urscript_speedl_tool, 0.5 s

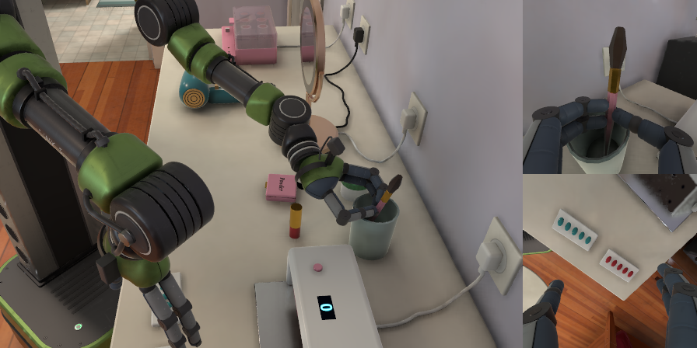R -148 539 381, 0 100 0, 76 0 -65, 126, tips 0 -75 146, 12 74 147, -12 74 147. L 200 554 592, 83 26 -49, -53 12 -84, 4, tips 0 11 129, 12 -10 130, -12 -10 130. Camera 663, 0 63 78, 100 0 0

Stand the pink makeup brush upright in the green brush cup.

speedl(in_tool([0.000, 0.000, 0.000, 0.00, 0.00, 0.00]), a=5) # right
rq_move(0) # right
set_thumb([0.000, 0.000, 0.000]) # right
set_index([0.000, 0.000, 0.000]) # right
set_middle([0.000, 0.000, 0.000]) # right
speedl(in_tool([0.000, 0.000, 0.000, 0.00, 0.00, 0.00]), a=5) # left
rq_move(233) # left
set_thumb([0.000, 0.014, 0.003]) # left
set_index([0.000, -0.014, 0.003]) # left
set_middle([0.000, -0.012, 0.002]) # left
